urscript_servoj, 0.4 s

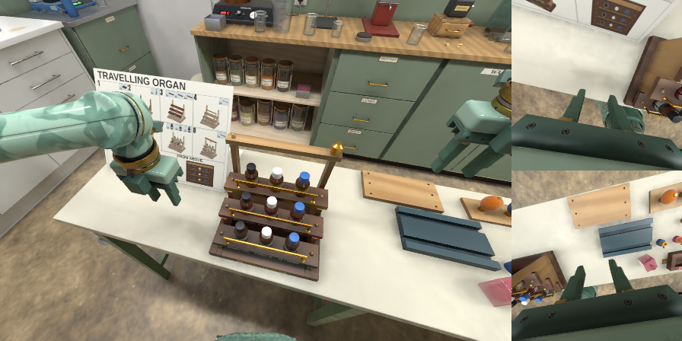R joints 92 74 -67 115 144 -133 103, 423 -374 230, -1 0 -100, -22 -97 0, 44. L joints 95 51 -89 123 120 -108 93, 420 203 130, -1 0 -100, -23 -97 0, 41. Torso joints 268. Base. Head 0 50. Camera 173 0 518, 64 0 -77, 0 -100 0
servoj([1.6111, 1.2986, -1.1616, 2.0138, 2.5164, -2.3210, 1.7999]) # right
rq_move(154) # right
servoj([1.6572, 0.8979, -1.5541, 2.1439, 2.0973, -1.8856, 1.6177]) # left
rq_move(159) # left
set_torso([0.268])
set_base([0.000, 0.000, 0.0000])
set_head([0.0003, 0.8707])

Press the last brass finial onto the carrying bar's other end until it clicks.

servoj([1.4079, 1.5212, -1.1220, 1.9451, 2.2883, -2.0569, 1.3399]) # right
servoj([1.6575, 0.8973, -1.5548, 2.1440, 2.0972, -1.8862, 1.6189]) # left
set_base([0.000, 0.000, -0.0004])
